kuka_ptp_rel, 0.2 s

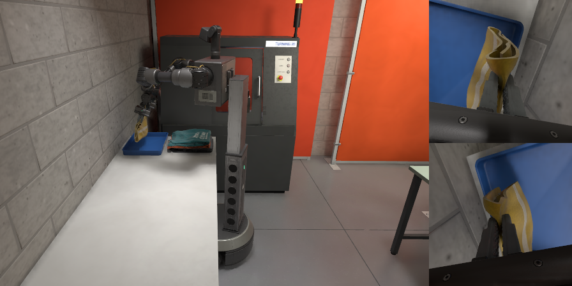R joints 90 13 -123 70 -44 -3 44, 682 -140 236, 33 11 -94, -90 -27 -35, 7. L joints 90 -3 -120 72 -62 -12 94, 621 57 235, 33 11 -94, 90 27 35, 9. Torso joints 945. Base. Camera -512 1842 934, 27 -88 -39, -96 -30 1

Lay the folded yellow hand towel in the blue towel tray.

R: PTP_REL {A1 -2.29, A2 -1.38, A3 -0.39, A4 -4.51, A5 2.42, A6 -0.09, A7 -1.99}
R: GRIP(5.0)
L: PTP_REL {A1 -1.97, A2 -1.10, A3 -1.50, A4 -4.52, A5 2.17, A6 -0.82, A7 -2.60}
L: GRIP(5.2)
